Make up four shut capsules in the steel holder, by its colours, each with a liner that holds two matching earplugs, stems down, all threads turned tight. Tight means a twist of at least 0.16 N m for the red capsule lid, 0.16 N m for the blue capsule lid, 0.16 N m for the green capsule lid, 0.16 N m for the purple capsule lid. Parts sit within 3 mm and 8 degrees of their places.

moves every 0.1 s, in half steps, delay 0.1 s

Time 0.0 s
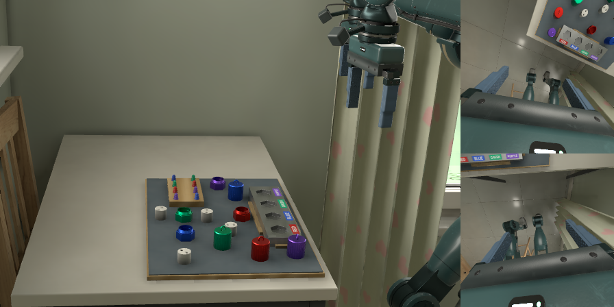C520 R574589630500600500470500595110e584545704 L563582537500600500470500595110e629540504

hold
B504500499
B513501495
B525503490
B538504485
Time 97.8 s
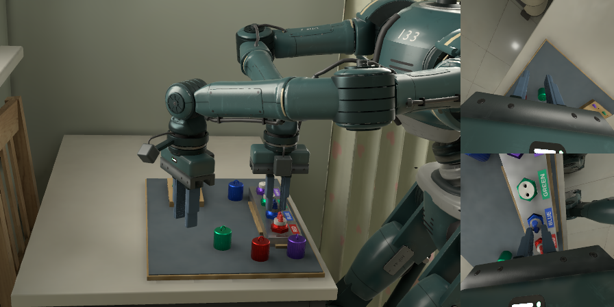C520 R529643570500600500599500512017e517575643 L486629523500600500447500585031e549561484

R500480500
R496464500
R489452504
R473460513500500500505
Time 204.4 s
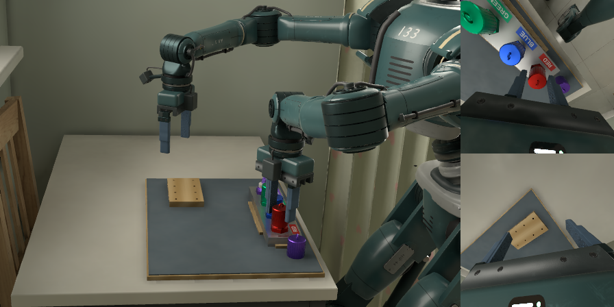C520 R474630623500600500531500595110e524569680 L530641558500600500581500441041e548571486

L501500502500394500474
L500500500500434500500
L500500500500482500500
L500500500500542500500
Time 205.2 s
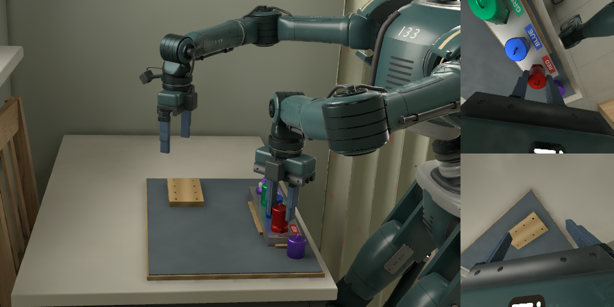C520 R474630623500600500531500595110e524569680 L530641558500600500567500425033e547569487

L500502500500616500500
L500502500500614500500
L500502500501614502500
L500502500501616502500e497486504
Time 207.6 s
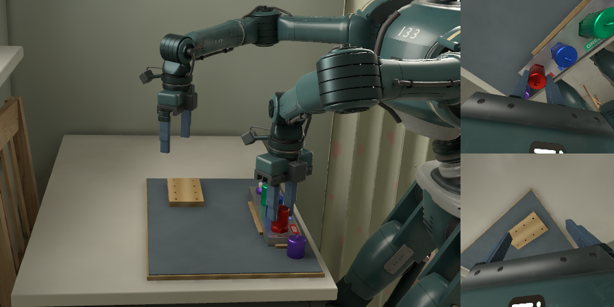C520 R474629623500600500531500595110e524569680 L530641558500600500582500557033e545557491

hold
hold
L500502500500500500500
L500502500500500500510
L500502500500498500508
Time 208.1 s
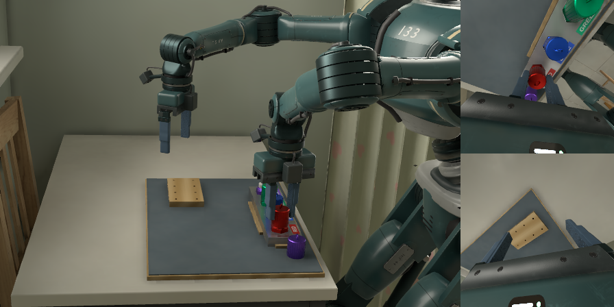C520 R474630623500600500531500595110e524569680 L530641558500600500592500538033e544556491

L500502500500488500500
L500500500500450500500
L500498500500412500500
L500500500500390500500e501504497
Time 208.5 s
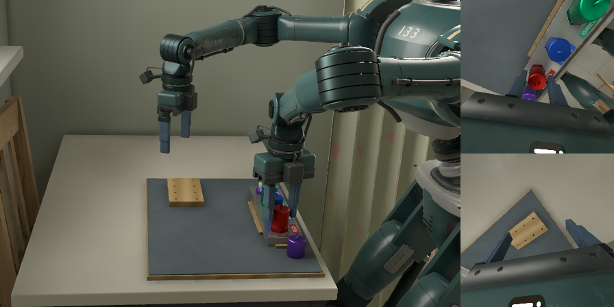C520 R474630623500600500531500595110e524569680 L530642558500600500586500551041e544557491

L500500500500386500500
L500500500500386500500
L500500500502386499500
L500500500502384499500e503506496
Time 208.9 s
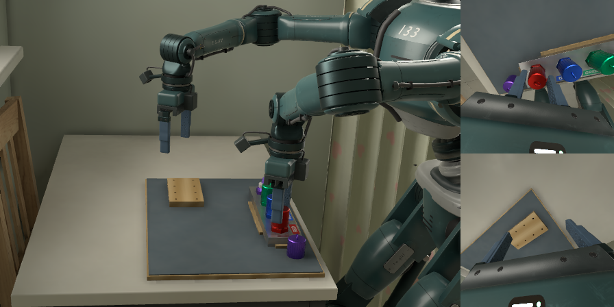C520 R474630623500600500531500595110e524569680 L530642558500600500513500599041e545559490

L500500500500386500500
L500500500500386500500
L500500500500386500500
L500500500500386500500
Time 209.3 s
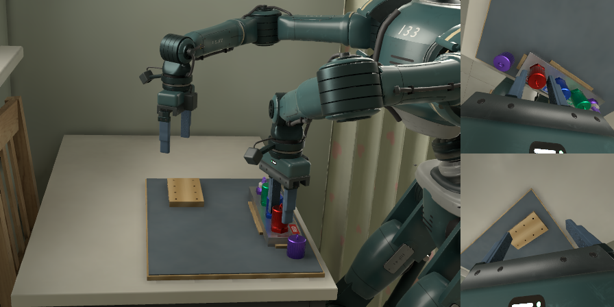C520 R474630623500600500531500595110e524569680 L530642558500600500437500578041e545561489

L500500500499384498500e501504497
L500500500500384500500
L500500500500386500500
L502500499500386500500
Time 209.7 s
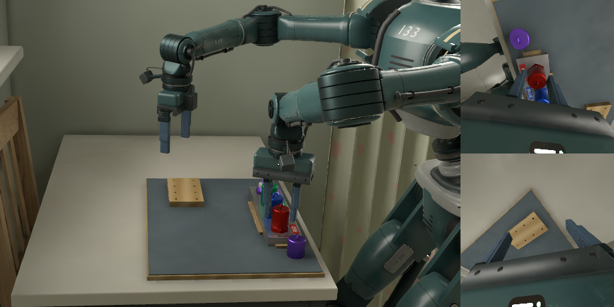C520 R474630623500600500531500595110e524569680 L530642558500600500401500516041e545562489

L500500500500386500500e503512496
L500500500500386500500
L500500500500386500500e503510496
L500500500500386500500
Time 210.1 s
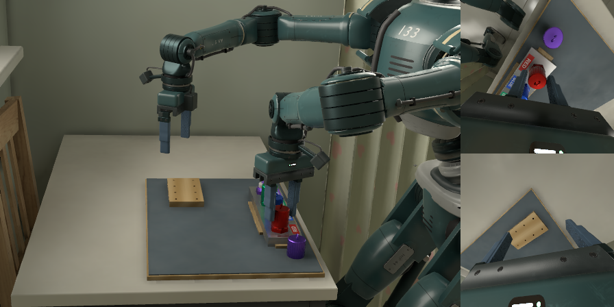C520 R474630623500600500531500595110e524569680 L530642558500600500421500439041e546565488

L500500500500386500500e502510499
L500500500500386500500
L500500500500386500500
L500500500500384500500e502510499
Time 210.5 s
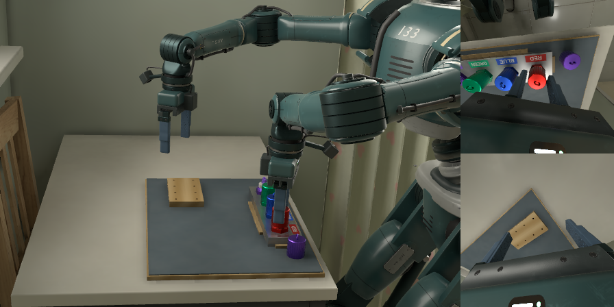C520 R474629623500600500531500595110e524569680 L530642558500600500500500400041e547568487

L500500500500384500500
L498500501500386500500
L500500500502386499500e504512498
L500500500500384500500
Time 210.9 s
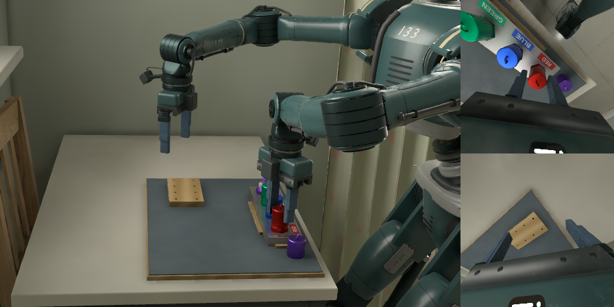C520 R474630623500600500531500595110e524569680 L530642558500600500566500425041e547570487

L500500500500394500475
L501500502500434500500
L500500500500482500500
L500500500500542500500
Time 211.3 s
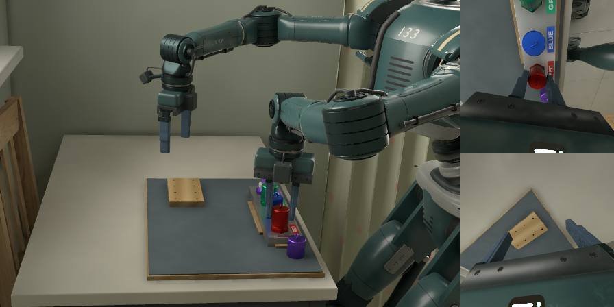C520 R474630623500600500531500595110e524569680 L530642558499600500599501486033e548572486

L500502500500588500500e496484502
L500502500500612500500
L500502500500614500500
L500502500500616500500
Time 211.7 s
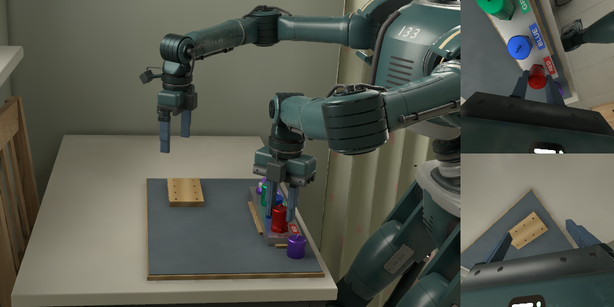C520 R474629623500600500531500595110e524569680 L530642558500600500580500440032e547570486

L500502500500614500500
L500502500500616500500e496486505
L500502500500616500500
L500502500501616502500
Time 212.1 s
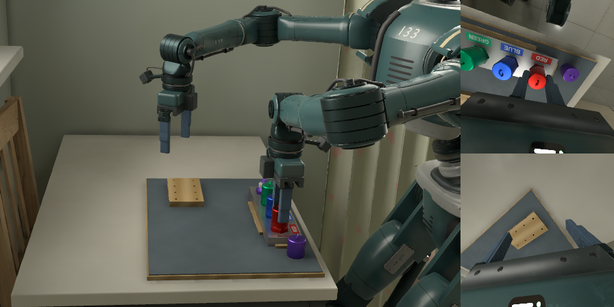C520 R474630623500600500531500595110e524569680 L530642558500600500499500400032e547567487

L500502500501614502500e497488504
L500502500500614500500
L500502500500614500500
L500502500501614502500
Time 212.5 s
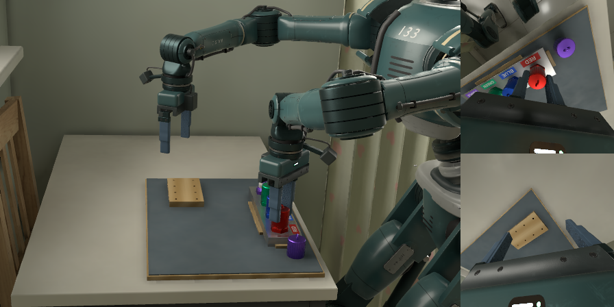C520 R474630623500600500531500595110e524569680 L530642558500600500434500425032e546565488

L500502500501616502500e496486505
L500502500500616500500
L500502500500616500500
L500502500500614500500
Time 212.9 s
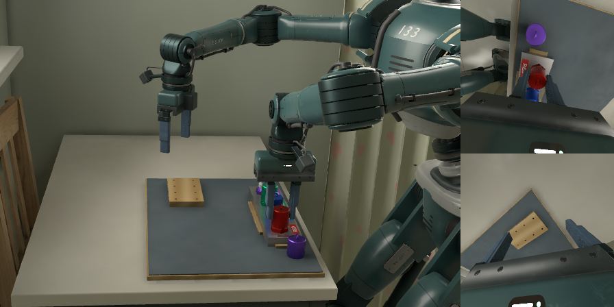C520 R474629623500600500531500595110e524569680 L530642558500600500400500498032e546563488

L500502500500616500500
L500502500500614500500e497486504
L500502500502616499500
L500502500500614500500
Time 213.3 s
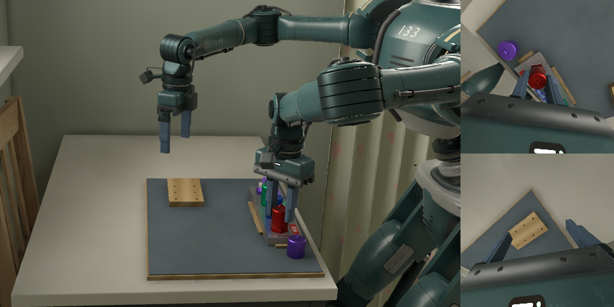C520 R474630623500600500531500595110e524569680 L530642558500600500430500572032e545561489

L500502500500614500500
L500502500500616500500
L500502500500614500500e497486504
L500502500500614500500
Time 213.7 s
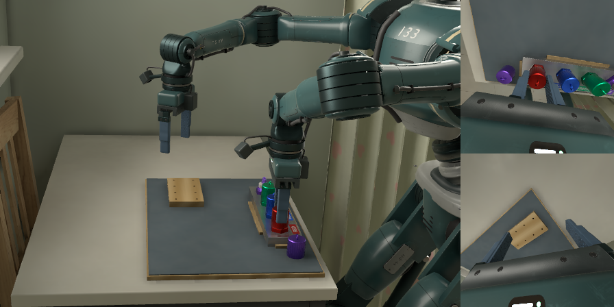C520 R474630623500600500531500595110e524569680 L530642558500600500516500599032e545558490

L500502500500614500500
L500502500500616500500
L500502500500608500500
L500502500500568500500
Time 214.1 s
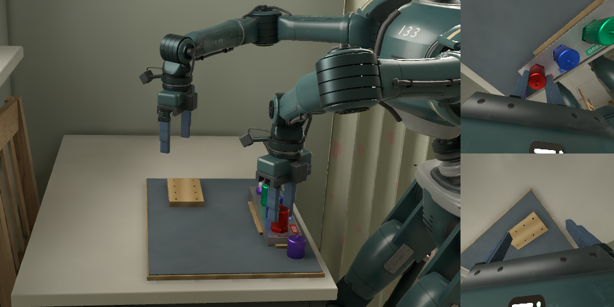C520 R474630623500600500531500595110e524569680 L530642558500600500577500564032e544557491

L500502500500526500500
hold
hold
L500502500500498500510
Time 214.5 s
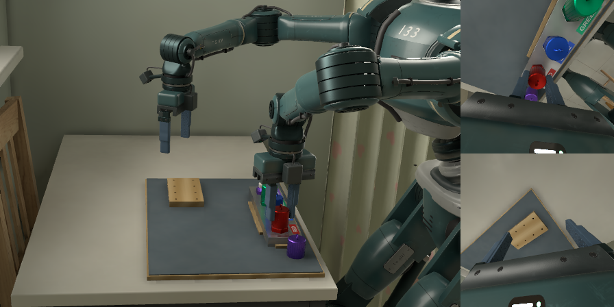C520 R474630623500600500531500595110e524569680 L530642558499600500593501537032e544556491

L500502500500488500509
L500502500502450499500e502498499
L500498500502410499500
L500498500500390500500
